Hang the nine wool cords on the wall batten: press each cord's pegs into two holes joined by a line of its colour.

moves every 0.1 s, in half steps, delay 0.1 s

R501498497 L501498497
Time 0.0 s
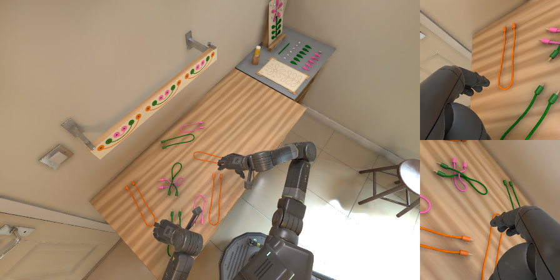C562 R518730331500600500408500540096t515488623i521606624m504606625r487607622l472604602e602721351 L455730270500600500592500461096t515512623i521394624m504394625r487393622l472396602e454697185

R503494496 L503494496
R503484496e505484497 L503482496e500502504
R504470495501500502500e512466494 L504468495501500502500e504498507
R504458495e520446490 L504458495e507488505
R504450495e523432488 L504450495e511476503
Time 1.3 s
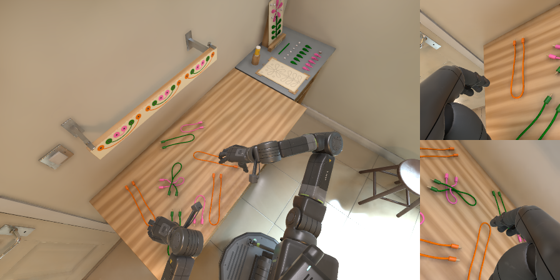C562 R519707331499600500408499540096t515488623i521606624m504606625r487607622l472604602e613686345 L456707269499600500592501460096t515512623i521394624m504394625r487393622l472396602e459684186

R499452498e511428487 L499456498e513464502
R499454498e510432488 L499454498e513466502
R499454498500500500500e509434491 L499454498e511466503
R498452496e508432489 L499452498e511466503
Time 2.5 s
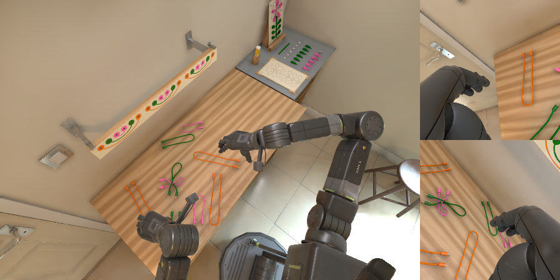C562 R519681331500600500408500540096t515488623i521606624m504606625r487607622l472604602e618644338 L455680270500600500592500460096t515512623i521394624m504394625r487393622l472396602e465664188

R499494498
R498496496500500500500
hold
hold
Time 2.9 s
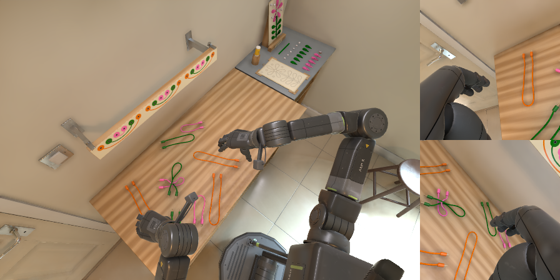C562 R518679331500600500408500540096t515488623i521606624m504606625r487607622l472604602e618641338 L455679270500600500592500460096t515512623i521394624m504394625r487393622l472396602e465666189

hold
R501496497
Li499500500m500508500r500502501
Li497500500m500530494r500525500l501510505
Li495500500m501553474r501555484l504540505
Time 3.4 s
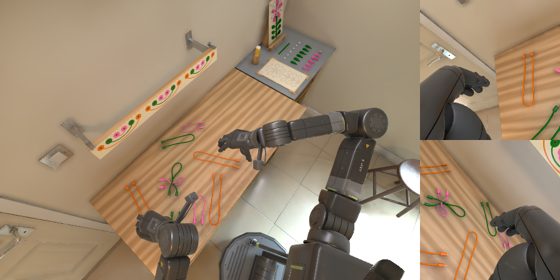C562 R518679331500600500408500540096t515488623i521606624m504606625r487607622l472604602e618641338 L455679270500600500592500460096t515512623i521394624m504398625r488395622l472396602e465666189

Li495500500m502552453r502560458l507562484
Lm502531457r502539446l506553457
Lm501510474l503526456
Ll500503472
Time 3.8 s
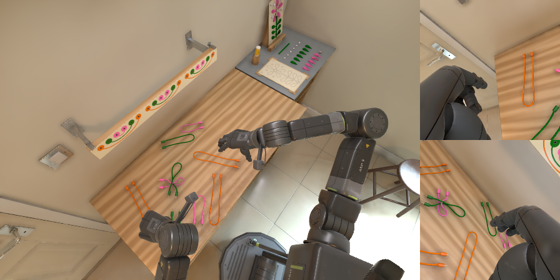C562 R518679331500600500408500540096t515488623i521606624m504606625r487607622l472604602e618641338 L455679270500600500592500460072t515512623i515395624m506456579r489460575l479462578e465665189

Lr500500495l500500492
Ll501500498
Ll501500498
hold
Ri499500500m500490500r500497501
Ri497500500m500466493r500476499l501488505
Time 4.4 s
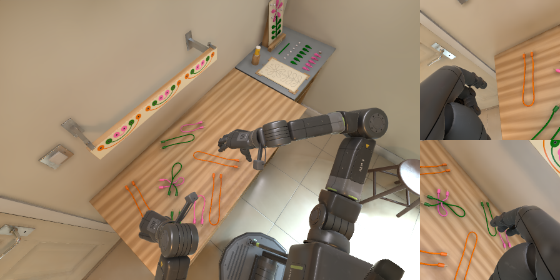C562 R518679331500600500408500540096t515488623i521606624m504606625r487607622l472604602e618641338 L455679270500600500592500460072t515512623i515395624m506456575r490460566l479462560e465665189

Ri495500500m501445471r501442481l505457504
Ri495500500m502450457r502440455l507437481
Rm502472461r502461450l505449456
Rm501492479l503477457
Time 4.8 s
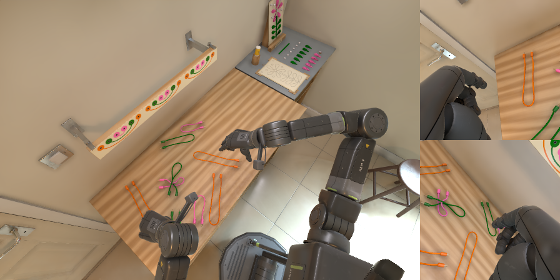C562 R518679331500600500408500540075t515488623i517605624m505552599r488551604l476562606e618641338 L455679270500600500592500460072t515512623i515395624m506456575r490460566l479461560e465665189

Rm501497492r501499488
Rm500500494l500501491
Rm500500496r501500498l500501497
Rr500500498l500501497
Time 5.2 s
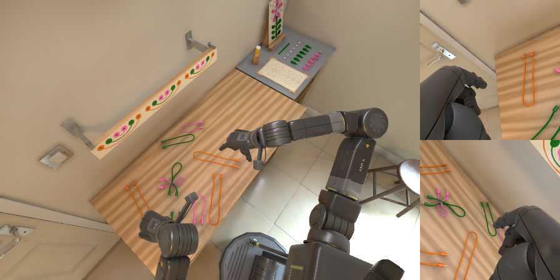C562 R518679331500600500408500540071t515488623i515605624m506543577r490540570l479538562e618641338 L455679270500600500592500460072t515512623i515395624m506456575r490460566l479461560e465665189

Rr500500496
hold
hold
hold
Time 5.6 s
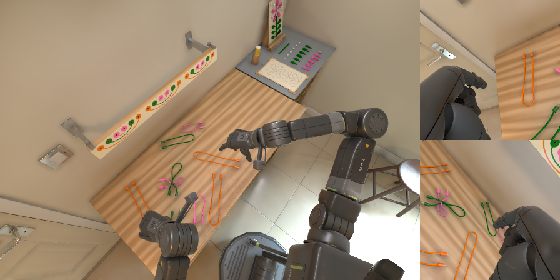C562 R518679331500600500408500540072t515488623i515605624m506544575r490540566l478539559e618641338 L455679270500600500592500460072t515512623i515395624m506456575r490460566l479461560e465665189

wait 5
R495506491504488503500t500502501i500494502 L498504492501500493500t500498501i500506502
R491518487506478508500t500507502i500487502 L496510484500500487500t500493502i500513502e496500488
R485528481508470512500t500512501i500484501 L493516479499498480500t500488501i500516501e493496474
R482534478509466513500t500513501i500488500 L492518475501498479500t500487501i500512500e492488468
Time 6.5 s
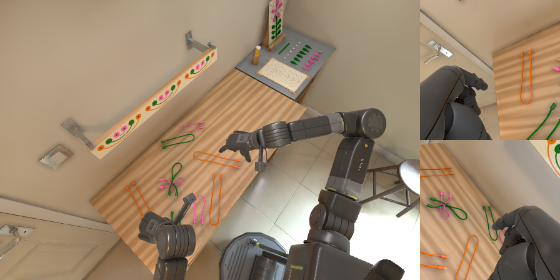C562 R518681330498600502406497533067t515490624i515599625m506544575r490540566l478539559e618644339 L455680269504600500592496460067t515510624i515400625m506456575r490460566l479461560e465666188

R481538476510464515500t500510500i500491500 L491520473500500478500t500490500i500509500e492496468
R478536475510462515500i500489500 L491520473500500478500i500511500e493504470
R478538475510462515500i500489500 L492522472500500478500i500512500
R479538477510464515500t500502498i500489500 L492522472502500478500t500499498i500511500
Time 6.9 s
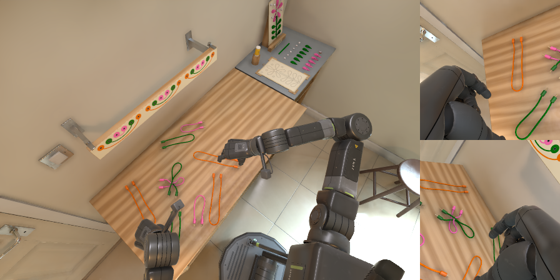C562 R513689326487599506401486509044t515505626i515584626m506544575r490540566l478539559e618658343 L454685264519598500590482461044t515496626i515416626m506456575r490460566l479461560e463665182

R480538474507464514500t500507499i500489500 L491524473502500478500t500493499i500505500
R479536477509464513500t500510500i500494500 L491522473502500478500t500490500i500506500
R479536477509464513500t500511500i500495500 L492520472501500479500t500489500i500505500
R479538477510466515500t500511500 L492522471501502479500t500489500
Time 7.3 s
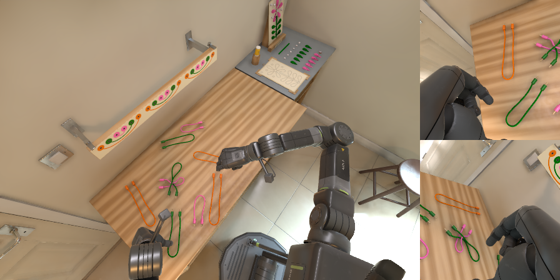C562 R509697322475597507404477482032t515510624i515571626m506544575r490540566l478539559e615678346 L453689259534594501587469461034t515490624i515426626m506457575r490460566l479461560e462670177

R481538476510464515500t500511500 L492522472502502478500t500489500
R479538477510464515500t500504499i500494498 L492522472504502478500t500490498i501513497m500500499r500500499l500499499
R480538479509464513500t501516496i502481494m500500497r500501498l501500498 L492522472505500479500t500500499i500501500m501500500r500500501
R480538479509464513500t500503500i500501500m500500499r500501500l501500500 L492522472505502479500t500501500i499500500m501500500r500500501
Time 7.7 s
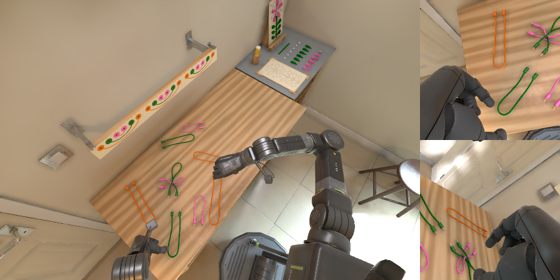C562 R504705318464593506415469458019t515522624i515568625m506544575r490540566l478539559e613690344 L452694254547588502581457459018t515477624i516432625m506457574r490460565l479461560e462675172

R480538479509464513500t500507499i500496499r500500499 L492524472508502480500t500500501i499494501m500500501
R479538477510464515500t499496502i498511503m500500502r500500501 L492524472509502482500m499500500
R480536479510464515500i499506501m500500501 L492522471511500483500i500498500
R480538479510464515500 L493522470515498485500
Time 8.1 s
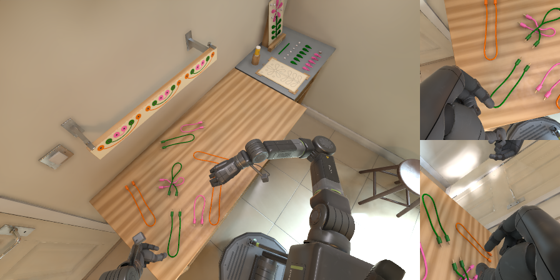C562 R500713314454589501431465436009t515529623i516562624m506544574r490540565l479539559e609700342 L451699249559581506574449456018t515477624i515432625m506457575r490460566l478461559e462681167

R480538479510464515500t500498500 L495522469518496491500
R480538479510464515500 L496522471519494497500
R480538479510464515500 L496522471519492502500
R479538477510462515500 L498522470519492506500
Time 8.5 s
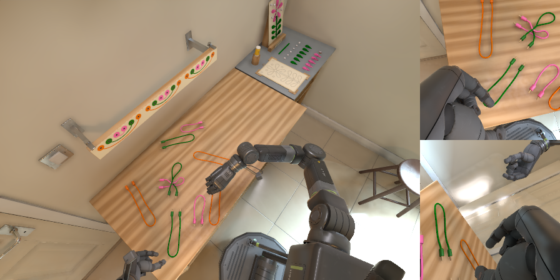C562 R495721309446584494453464419016t515525624i515568625m506544574r490540566l479539559e603711339 L450703244564575516572449452017t515476624i515431625m506457574r490460566l478461559e464688158

R480538479511464512500 L498520470519490506500
R480538479511464512500 L498520470518490509500
R478538480510464515500 L498520470516488510500
R478538480510464515500 L498520470514488511500
